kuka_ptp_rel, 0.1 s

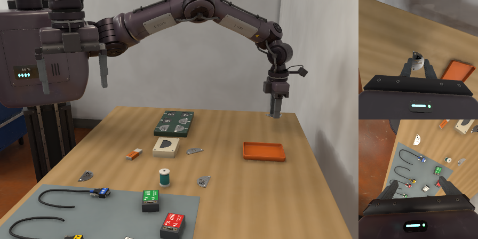R joints 159 -10 -133 88 -24 68 -156, 437 81 298, 0 0 -100, 0 100 0, 110. L joints 125 47 109 64 55 40 40, 258 751 73, 0 1 -100, 94 -33 0, 31. Torso joints 669. Base. Camera 1172 36 487, -87 33 -36, 36 93 -2

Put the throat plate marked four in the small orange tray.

L: PTP_REL {A1 -0.64, A2 -3.49, A3 0.97, A4 3.21, A5 -0.53, A6 -1.20, A7 0.91}
L: GRIP(25.0)
